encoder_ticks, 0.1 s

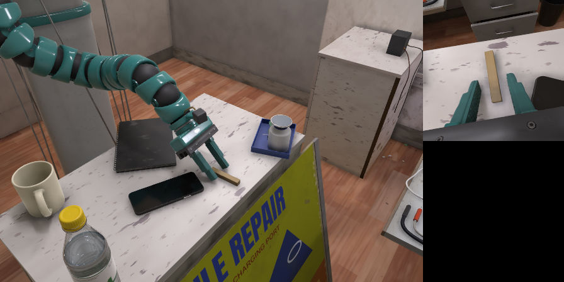R joints -9 7 -25 24 -43 -24 -14, 698 103 817, 66 21 -72, 30 -95 0, 39. Torso joints 647. Camera 1159 -260 1363, -63 47 -62, 61 80 -1
1949,2127,1759,2321,1563,1777,1893,39,647

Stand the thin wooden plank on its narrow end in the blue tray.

1950,2127,1759,2320,1564,1777,1894,9,647
